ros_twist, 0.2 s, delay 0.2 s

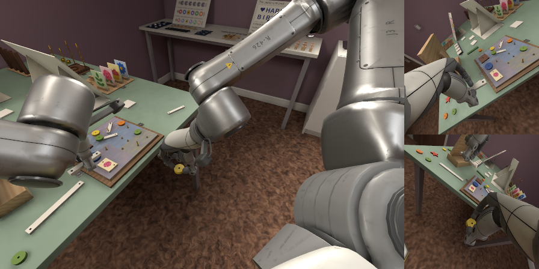R 420 -195 103, 0 0 -100, 88 48 0, 12, tips 17 32 122, 18 71 123, 7 48 73, -11 45 65. L 525 0 163, 0 0 -100, -93 -38 0, 1, tips 18 -39 123, 19 -64 123, 7 -48 69, -11 -45 62. Base. Head -36 42. Camera 122 -52 520, 60 -44 -67, -59 -81 0

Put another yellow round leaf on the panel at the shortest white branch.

right_twist: {linear: {x: 0.000, y: 0.000, z: 0.000}, angular: {x: 0.00, y: 0.00, z: 0.00}}
right_gripper: {position: 0.000}
right_thumb: {thumb_x: 0.000, thumb_y: 0.000, thumb_z: 0.000}
right_index: {index_x: 0.000, index_y: 0.000, index_z: 0.000}
right_middle: {middle_x: 0.000, middle_y: 0.000, middle_z: 0.000}
right_ring: {ring_x: 0.000, ring_y: 0.000, ring_z: 0.000}
left_twist: {linear: {x: 0.000, y: 0.000, z: 0.000}, angular: {x: 0.00, y: 0.00, z: 0.00}}
left_gripper: {position: 0.000}
left_thumb: {thumb_x: 0.000, thumb_y: 0.000, thumb_z: 0.000}
left_index: {index_x: 0.000, index_y: 0.000, index_z: 0.000}
left_middle: {middle_x: 0.000, middle_y: 0.000, middle_z: 0.000}
left_ring: {ring_x: 0.000, ring_y: 0.000, ring_z: 0.000}
cmd_vel: {linear: {x: 0.051, y: -0.268}, angular: {z: 0.12}}
head: {pan: 0.00, tilt: 0.00}
